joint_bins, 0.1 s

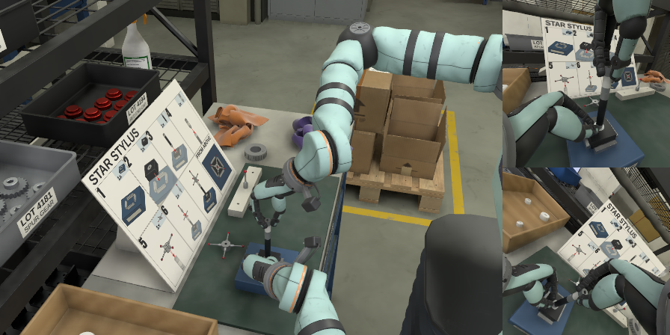R joints 88 33 -87 108 80 -100 136, 455 -11 1020, 0 0 -100, 100 -10 0, 3, tips 8 31 104, 20 44 105, 6 50 106. L joints 33 37 -54 104 32 -42 101, 455 6 928, 1 -75 -67, -100 -1 0, 0, tips 15 -32 105, 14 -46 105, 5 -37 61. Torso joints 340. Base. Camera 284 649 1649, 24 -77 -59, -96 -28 -2

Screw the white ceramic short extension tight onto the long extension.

128 128 128 128 128 128 128 21 128 126 127 128 128 128 128 128 128 128 128 128 128 128 128 128 0 128 128 128 128 128 128 128 128 128 128 128 128 128
